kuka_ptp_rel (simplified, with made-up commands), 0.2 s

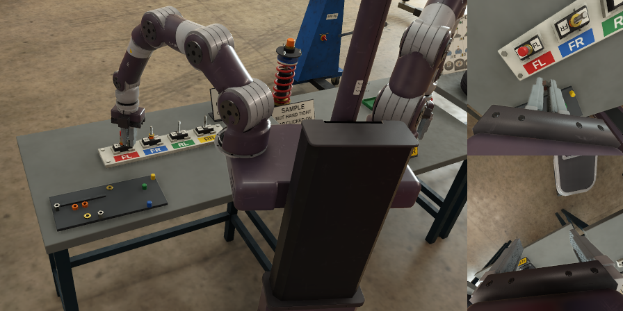R joints 40 17 21 127 0 14 -40, 270 -365 229, 0 0 -100, 0 100 0, 94. L joints 41 53 27 70 -1 30 122, 405 485 99, 0 0 -100, -30 -95 0, 14. Torso joints 889. Base. Camera -859 378 1013, 78 -15 -60, -12 -99 9

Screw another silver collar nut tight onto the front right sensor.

R: PTP_REL {A1 0.04, A2 -0.07, A3 0.02, A4 0.08, A5 0.04, A6 -0.05, A7 -0.08}
L: PTP_REL {A1 -5.10, A2 1.73, A3 -2.23, A4 -2.91, A5 0.53, A6 3.55, A7 13.14}
L: GRIP(8.7)
